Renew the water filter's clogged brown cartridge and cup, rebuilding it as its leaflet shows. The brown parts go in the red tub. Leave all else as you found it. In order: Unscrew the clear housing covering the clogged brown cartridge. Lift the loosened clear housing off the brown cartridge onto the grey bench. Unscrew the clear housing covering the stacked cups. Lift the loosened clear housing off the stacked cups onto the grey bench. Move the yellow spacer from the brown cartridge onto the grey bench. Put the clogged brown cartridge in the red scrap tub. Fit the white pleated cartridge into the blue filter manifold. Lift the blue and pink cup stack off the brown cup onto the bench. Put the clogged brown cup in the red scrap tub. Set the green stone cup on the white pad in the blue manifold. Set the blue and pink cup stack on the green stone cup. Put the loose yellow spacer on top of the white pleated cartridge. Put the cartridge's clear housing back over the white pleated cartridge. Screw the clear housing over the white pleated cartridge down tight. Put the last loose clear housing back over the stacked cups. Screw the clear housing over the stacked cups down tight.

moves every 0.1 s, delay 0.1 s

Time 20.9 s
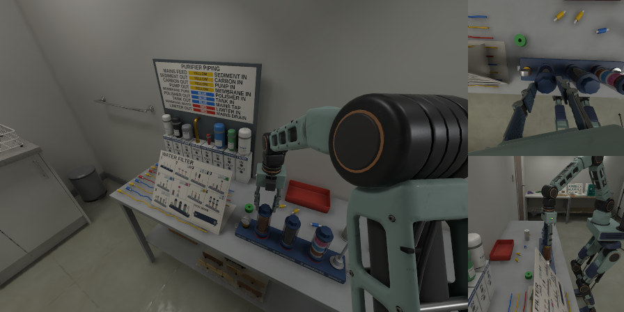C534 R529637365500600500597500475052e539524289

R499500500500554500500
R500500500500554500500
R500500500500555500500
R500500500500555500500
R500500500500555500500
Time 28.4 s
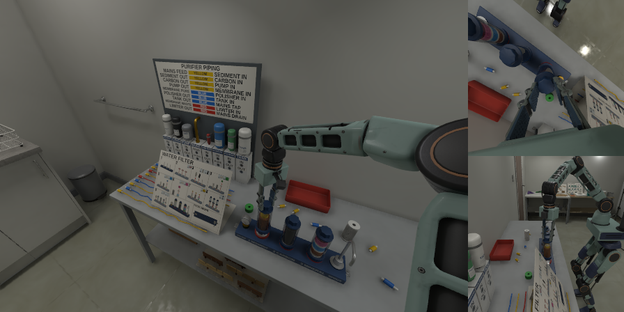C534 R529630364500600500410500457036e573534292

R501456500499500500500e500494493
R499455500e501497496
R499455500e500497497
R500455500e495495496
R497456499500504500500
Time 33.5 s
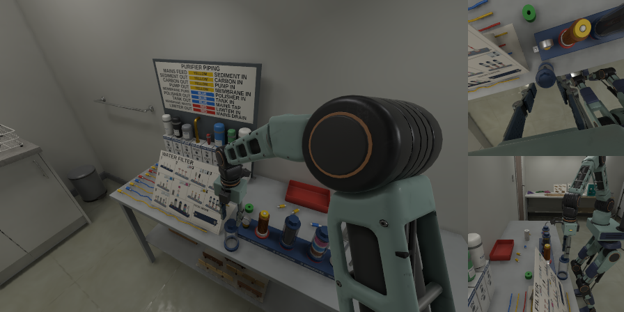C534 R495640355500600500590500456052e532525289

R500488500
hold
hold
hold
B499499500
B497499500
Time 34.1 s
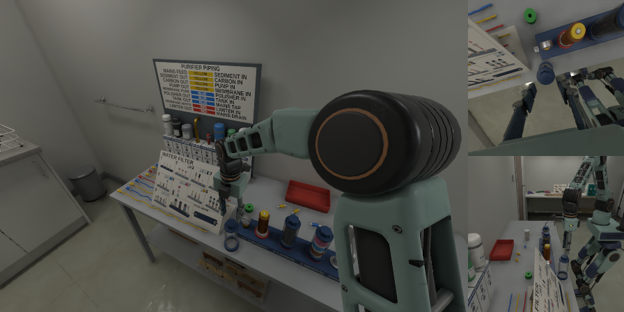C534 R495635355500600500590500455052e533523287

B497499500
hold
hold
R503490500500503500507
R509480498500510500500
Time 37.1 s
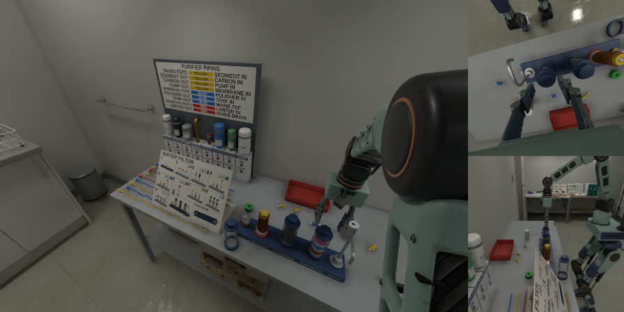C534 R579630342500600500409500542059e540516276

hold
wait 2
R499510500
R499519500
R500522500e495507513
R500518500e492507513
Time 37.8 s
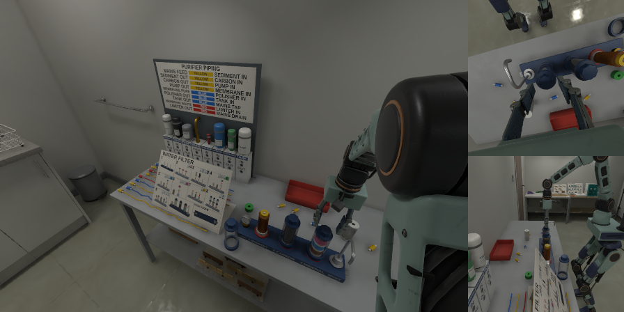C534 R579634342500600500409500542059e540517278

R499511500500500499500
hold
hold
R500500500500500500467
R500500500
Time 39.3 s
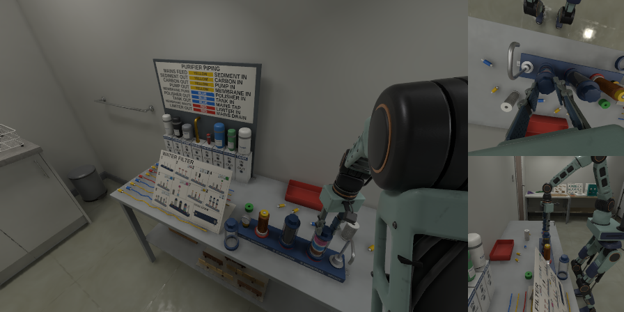C534 R579639342500600500401500489037e541519280

R500500500499445500500
R500500500500445500500
R500500500500445500500
R500500500500445500500
R500500500500445500500
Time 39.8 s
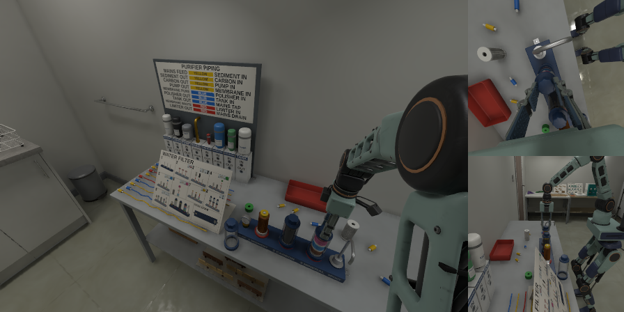C534 R579639342500600500460500408037e547518278

R500500500500445500500
R500500500500445500500
R500500500500445500500
R500500500499445500500
R500500500499445499500
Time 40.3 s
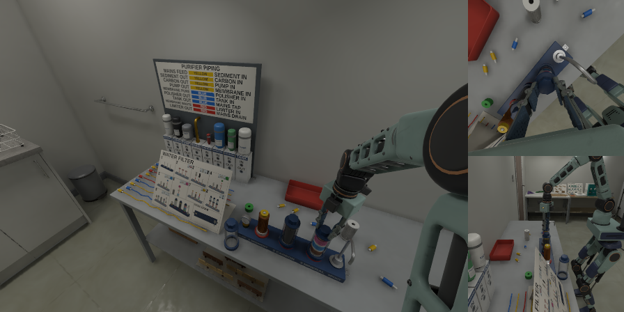C534 R579639342500600500559500419037e552517276

R500500500499445499500
R500500500499445499500
R500500500499445499500
R500500500499445499500
R500500500500445499500
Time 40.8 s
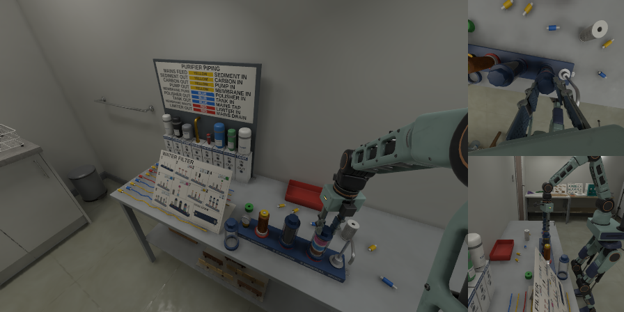C534 R578639342499600500600501510037e557517274

R500500500500445499500
R500500500500445499500
R500500500500445499500
R500500500501445499500
R500500500501445499500
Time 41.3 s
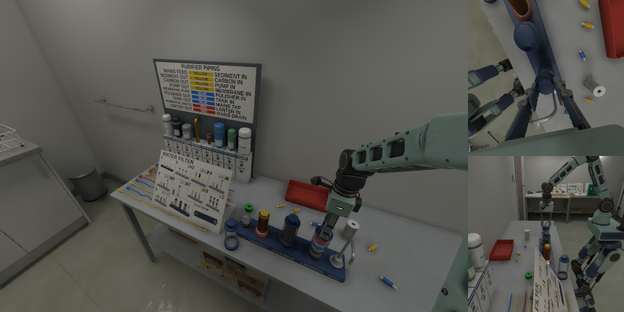C534 R578639342500600499542501591037e562518273

R500500500501445500500
R500500500500445500500
R500500500500445500500
R501500500500445500500
R501500500500446500500
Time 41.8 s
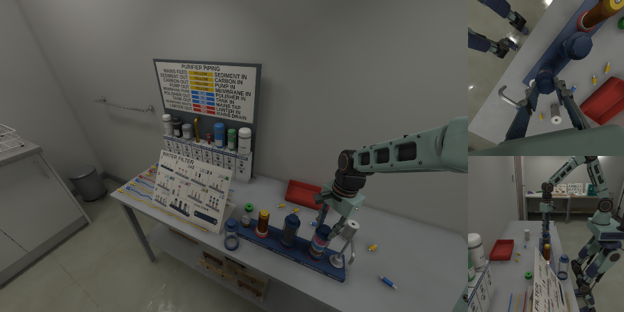C534 R578639342500600500442500582037e568518271

R500500500500452500500
R500500500500459500500
R500500500500476500500
hold
R500501500500499500500
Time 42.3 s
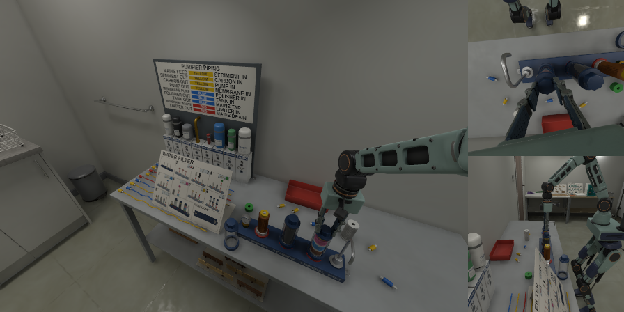C534 R578638342500600500403500526037e573519269

hold
R500501500500500500515
hold
hold
hold
R500499500500503500500
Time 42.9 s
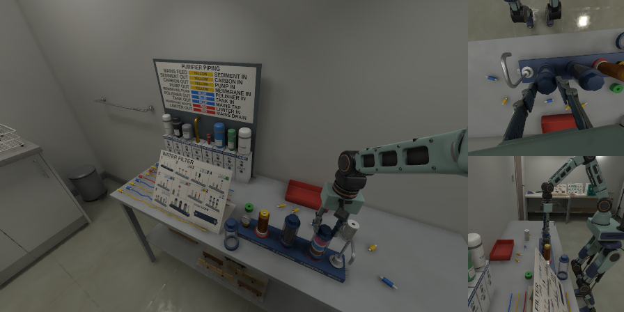C534 R578639342500600500403500526052e573520269

R500497500500517500500
R500496500500534500500
R500497500500545500500
R500499500500552500500
R500500501500554500500
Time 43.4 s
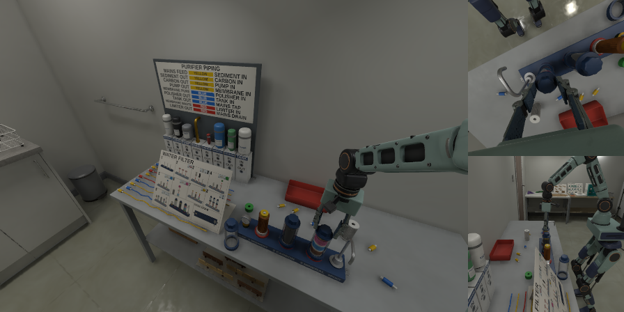C534 R579638342500600500424500565052e570518269

R500500500500555500500
R500500500501555500500
R500500500501555500500
R500500500500554500500
R500500500500555500500
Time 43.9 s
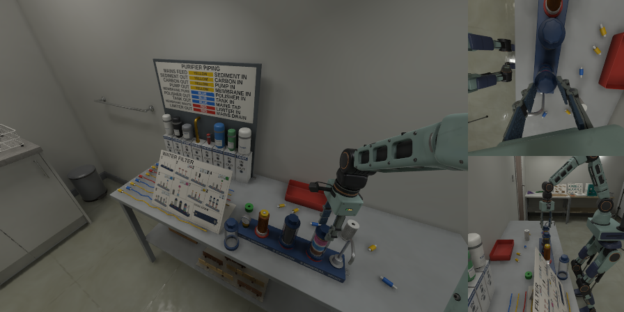C534 R579638342500600500517500598052e563517271

R500500500500555500500
R500500500500555500500
R500500500500555500500
R500500500500555500500
R499500500501555500500
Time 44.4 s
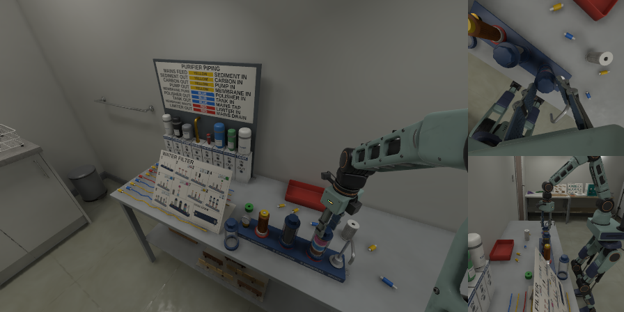C534 R579638342500600500594500535052e558517273

R499500500501554500500
R500500500500555501500
R500500500500555501500
R500500500500555500500
R500500500500554500500
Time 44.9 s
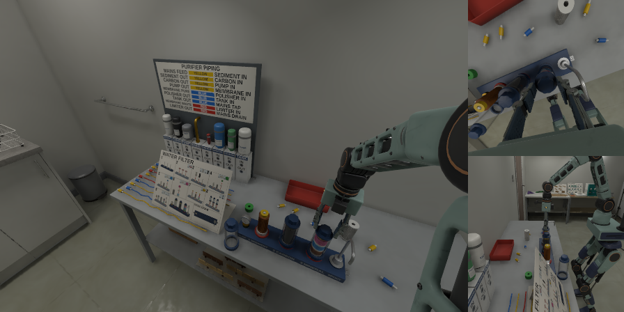C534 R578638342500600500577500436052e554517274

R500500500500555500500
R500500500500555500500
R500500500501555500500
R500500500501554500500
R500500500500555500500
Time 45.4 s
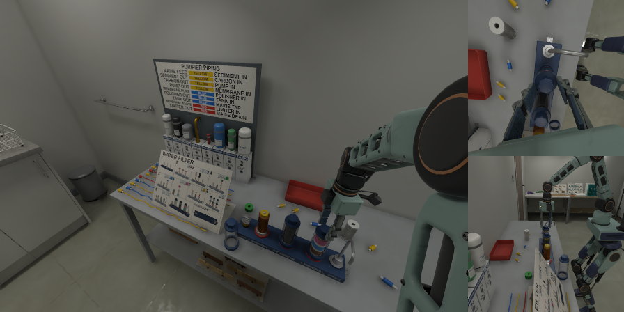C534 R579638342500600500484500401052e549517276

R500500500500555500500
R500500500500555500500
R500500500500554500500
R500500500500555500500
R500501500500554500500
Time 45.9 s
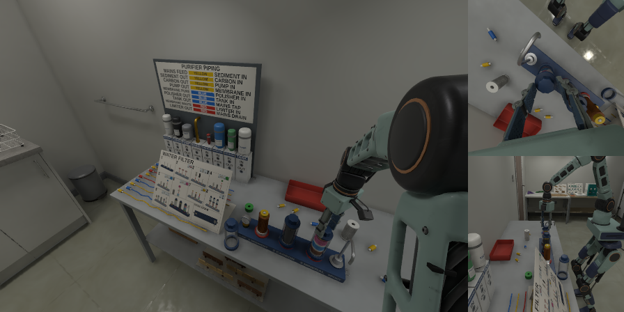C534 R579638342500600500407500464052e544518278

R499502500500548500500
R500503500500541500500e487504506
R500503500500524500500
hold
hold
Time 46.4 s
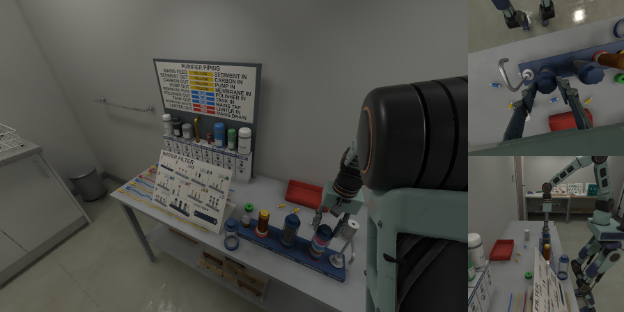C534 R578638342500600500409500541052e538519281

hold
R500499500500500500473
hold
R500500500
hold
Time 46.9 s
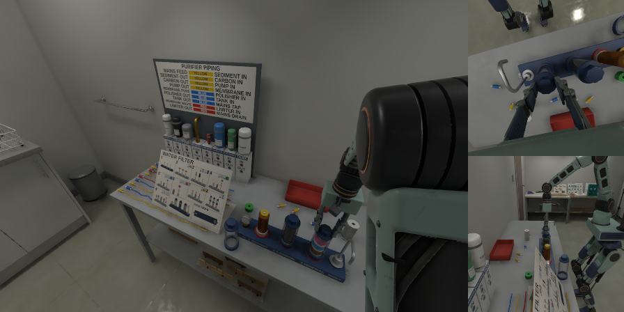C534 R578638342500600500409500542038e538519281

hold
hold
R500501500500497500500
R500501500500483500500
R500500500500466500500
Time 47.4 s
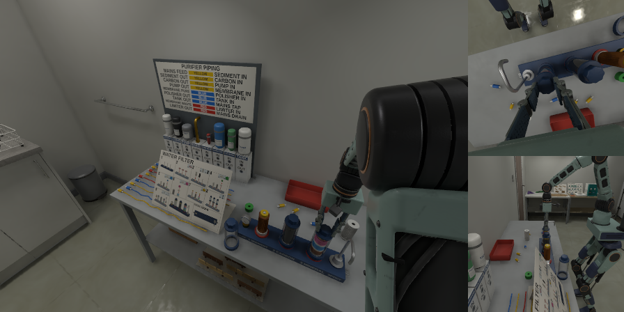C534 R579638342500600500409500541036e538519281

R500500500500454500500
R500500500500448500500
R500500500500445500500
R500500500500445500500
R500500500500445500500
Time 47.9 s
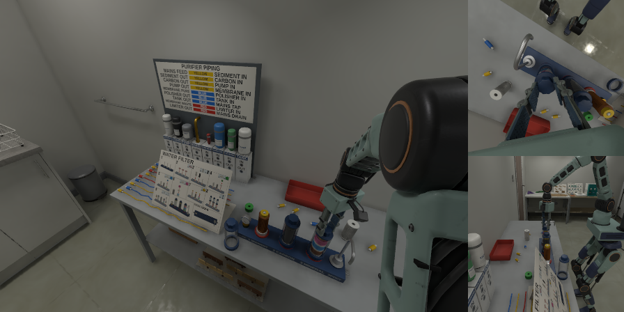C534 R579638342500600500409500459036e543518279

R500500500500445500500
R500501500500446500500
R500501500500445499500
R500501500500445499500
R500501500500446500500
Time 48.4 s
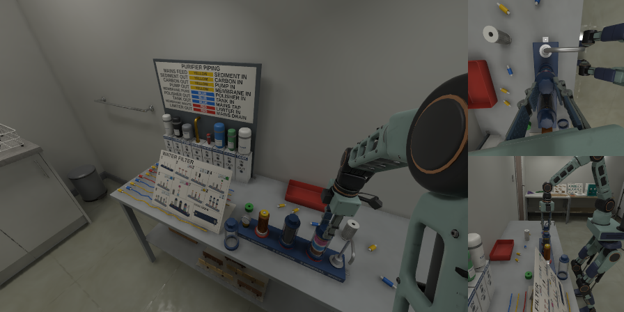C534 R579638342500600500490500400036e549517277

R500501500500445500500
R500501500500445500500
R500501500499445500500
R500501500499445499500
R500501500499445499500
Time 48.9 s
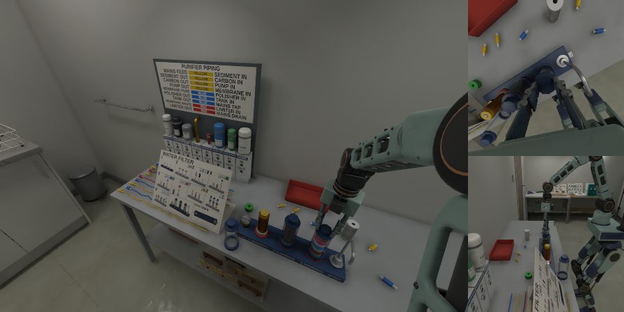C534 R579638342500600500581500441036e554517275

R500501500499445499500
R500501500499445499500
R500501500500445499500
R500501500500445499500
R500501500500445499500
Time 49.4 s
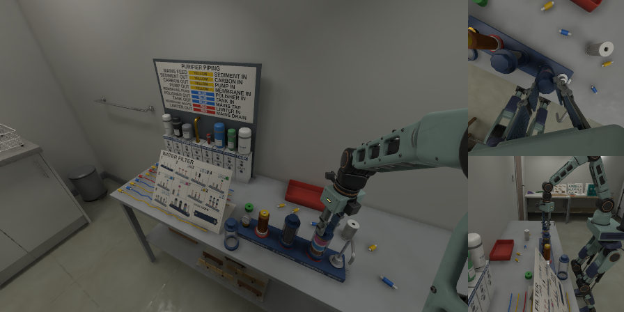C534 R578638342499600500592501540036e559517273

R500501500500446499500
R500501500500445499500
R500501500500445499500
R500501500500445499500
R500501500500444499500
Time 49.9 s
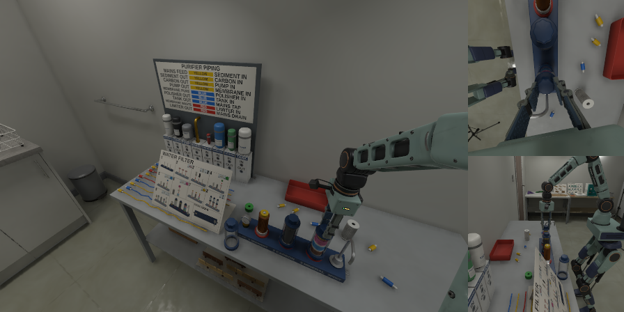C534 R578638342500600499512501599036e564517272

R500501500500444500500
R500501500500445500500
R500501500500446500500
R500501500500451500500
R500501500500459500500
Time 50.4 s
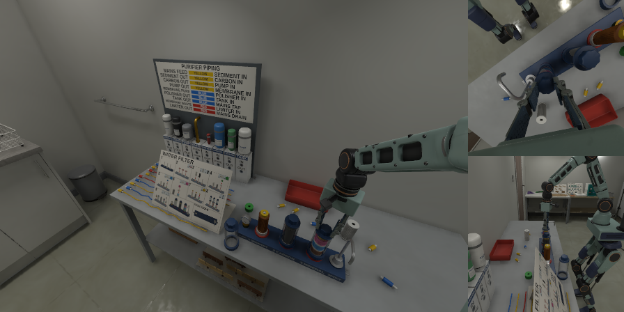C534 R578637342500600500420500561036e569518269

R500501500500476500500
R500501500500492500500
hold
hold
R500501500500500500515
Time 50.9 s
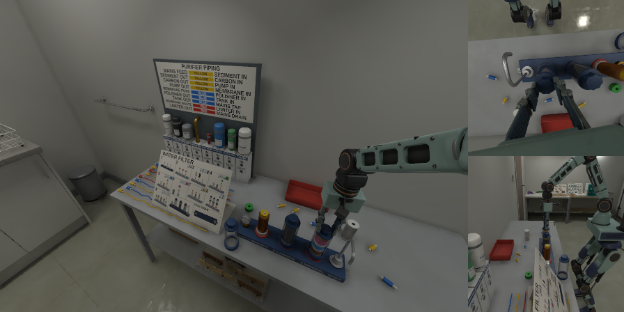C534 R578637342500600500403500525036e572519268

hold
hold
hold
R500500500500504500500
R500498500500518500500
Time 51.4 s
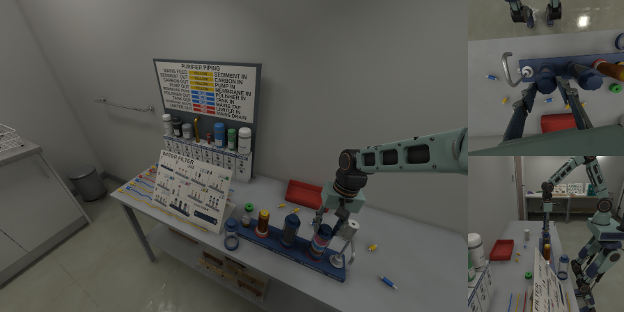C534 R578638342500600500403500525052e572519268

R500496500500534500500
R500497500500545500500
R500499500500552500500
R500500500500554500500
R500500500500554500500
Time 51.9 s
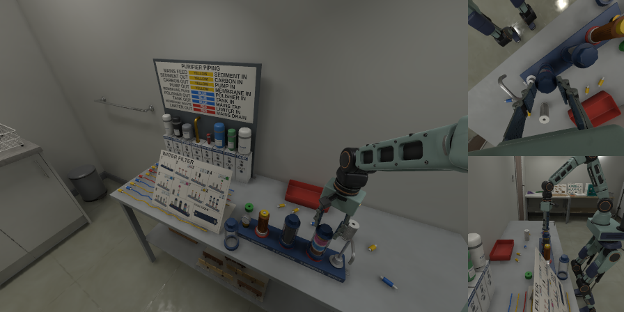C534 R578637342500600500439500579052e568518269

R500500500500555500500
R500500501500555500500
R500500500500554500500
R500500500501555500500
R500500500501555500500
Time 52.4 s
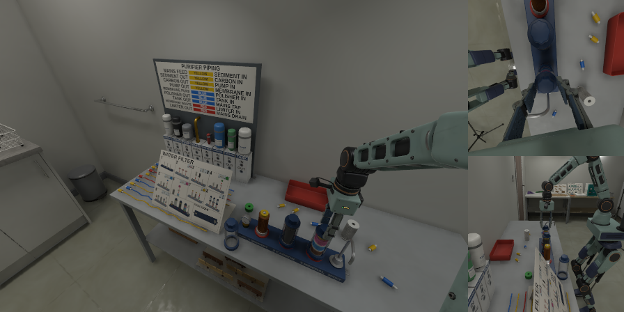C534 R579637342500600500537500593052e562517271

R500500500500554500500
R500500500500554500500
R500500500500555500500
R500500500500555500500
R500500500500555500500
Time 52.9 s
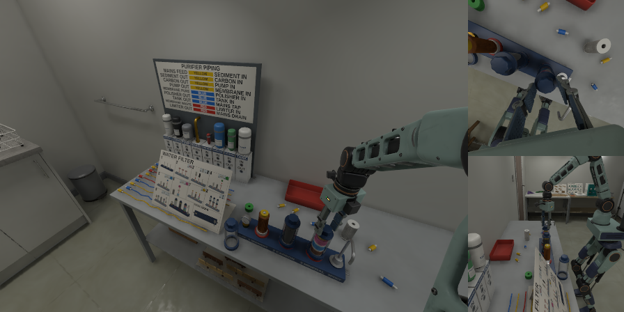C534 R579637342500600500599500515052e557516273

R500500500500555500500
R500500500501555501500
R500500500501555500500
R500500500500555500500
R499500500500555500500
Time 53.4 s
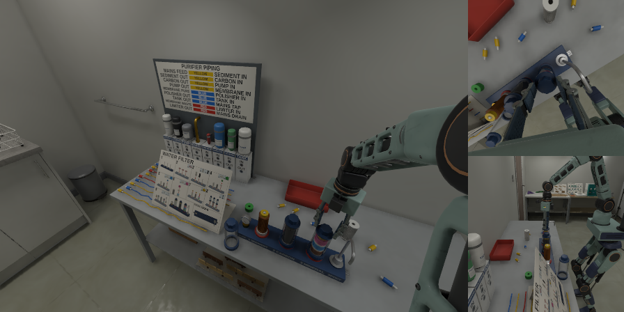C534 R579637342500600500562500422052e553516274

R500500500500555500500
R500500500500555500500
R500500500501554500500
R500500500501555500500
R500500499500555500500
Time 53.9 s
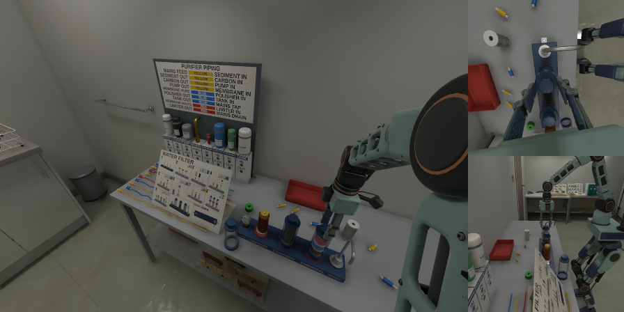C534 R578637342500600500465500406052e548517276

R500500500500555501500
R500500500500555500500
R500500500500555500500
R499500500501554500500
R500502500500549500500
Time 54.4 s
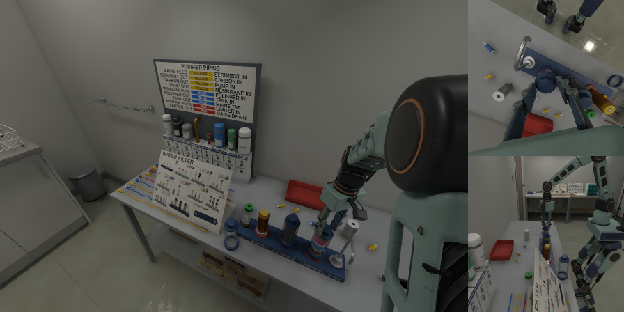C534 R579637342500600500401500484052e543517278

R500504500500541500500e486504509
R500503501500524500500e488503507
hold
hold
hold
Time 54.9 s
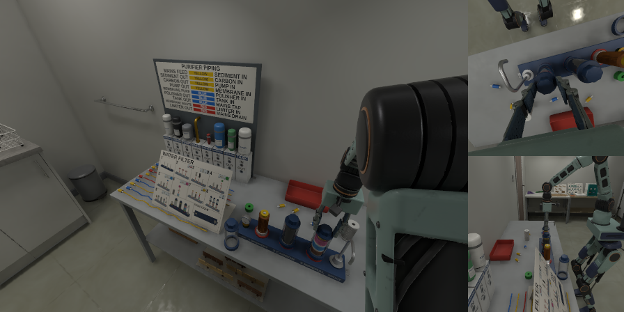C534 R578638342500600500409500542052e538519281

R500500500500500500474
hold
hold
hold
hold
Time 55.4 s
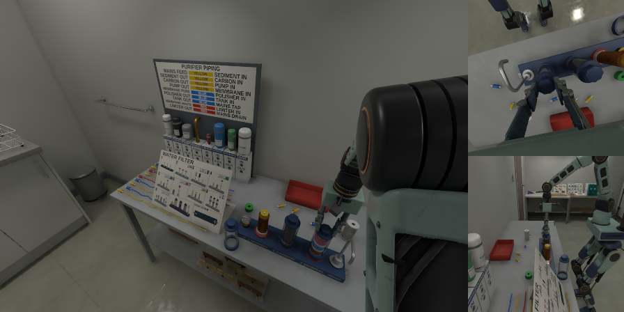C534 R579638342500600500409500542038e538519281

hold
R500500500500497500500
R500500500500482500500
R500500500500465500500
R500500500500452499500
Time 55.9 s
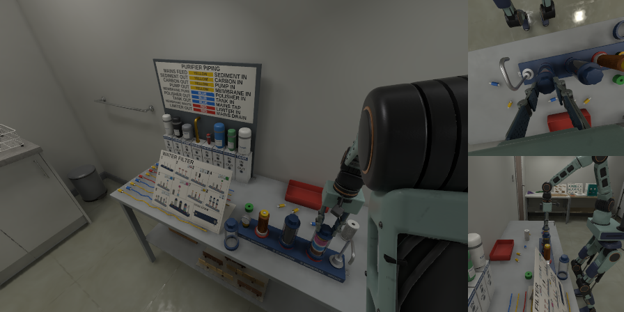C534 R579638342500600500405500532037e539519281

R500500500500446499500
R500500500500444499500
R500500500500443499500
R500500500500442499500
R500500500500443499500
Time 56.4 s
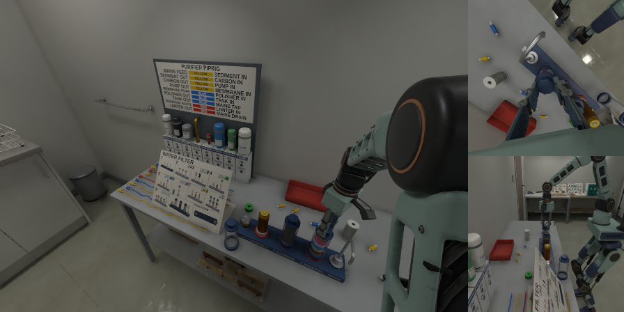C534 R579638342499600500422499437037e545517278

R500500500500443499500
R500500500500443500500
R500500500500443500500
R500500500500442500500
R500500500500443500500
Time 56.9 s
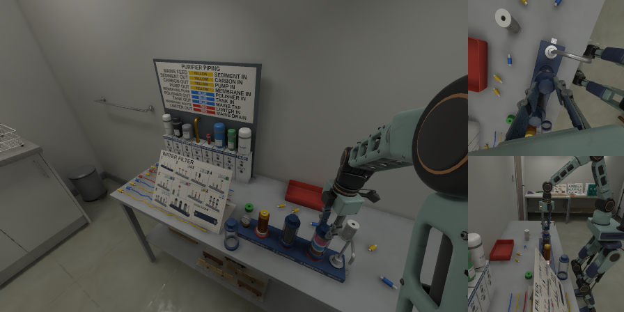C534 R579638342500600500519500402037e550517276

R500500500500443500500
R500500500500443500500
R500500500500443500500
R500500500500443500500
R500500500500443499500
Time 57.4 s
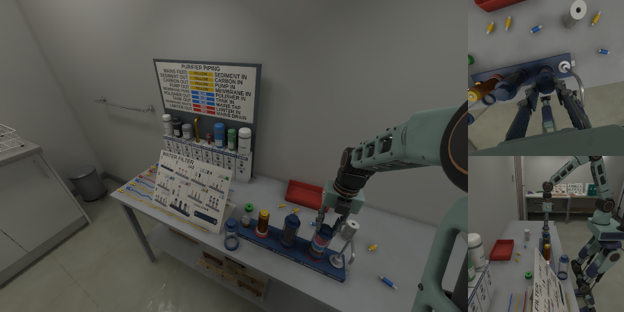C534 R578637342500600500596500471037e555516274

R500500500500443499500
R500500500500443499500
R500500500500442499500
R500500500500442499500
R500501500500443499500
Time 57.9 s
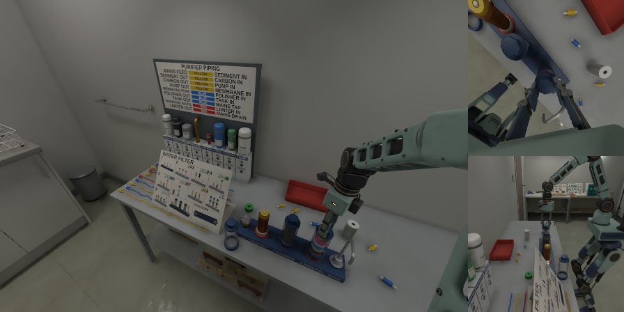C534 R578637342499600500570501571037e560517272

R500501500500443499500
R500501500500443499500
R500501500500444500500
R500501500500443500500
R500501500500443500500
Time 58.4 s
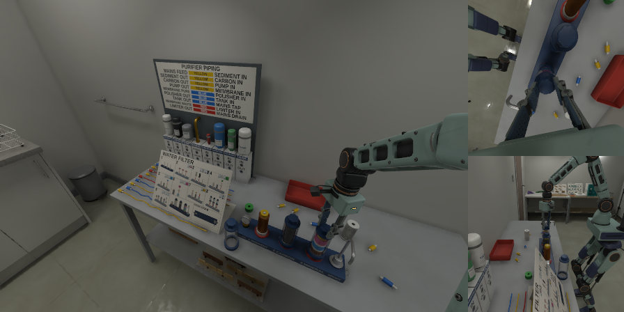C534 R578637342500600500470500596037e565517271

R500501500500442500500
R500501500500444500500
R500501500500456500500
R500501499499468500500e522507495
R500501499499473500500e541516490
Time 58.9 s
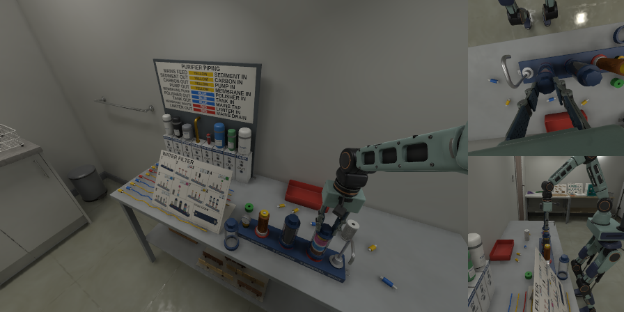C534 R578637342500600500404500526037e571519268

R501499499500482500500e540516489
R501498500
R500497500500499500500e508504498
hold
hold
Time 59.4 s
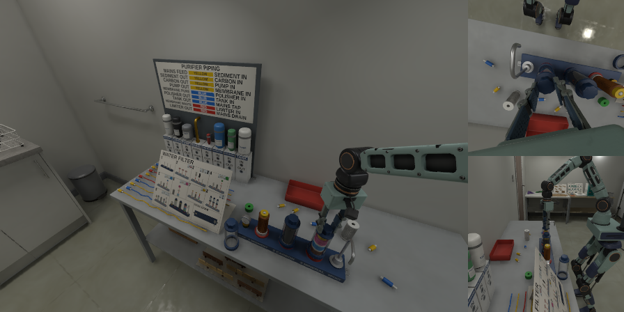C534 R578636342500600500400500500037e585524265

R500500500
hold
R500491500e503500496
R500479500e508501490
R500467500e512503486
